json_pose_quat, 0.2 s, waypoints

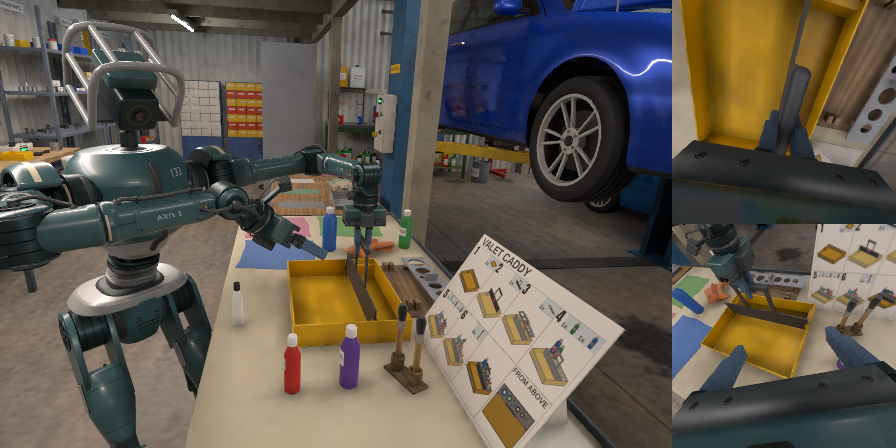R 469 149 270, 18 79 -58, 98 -22 0, 110. L 434 416 174, -1 -1 -100, 66 75 -1, 16. Base. Camera 1032 -444 588, -60 74 -31, 77 64 4
{"right": {"position": [0.469, 0.149, 0.270], "rotation": [0.286, -0.693, -0.557, -0.358], "gripper": 0.110}, "left": {"position": [0.434, 0.416, 0.174], "rotation": [0.002, -0.354, -0.935, 0.004], "gripper": 0.016}, "base": [0.000, 0.000, 0.000]}

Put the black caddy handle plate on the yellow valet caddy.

{"left": {"position": [0.433, 0.415, 0.169], "gripper": 0.000}}
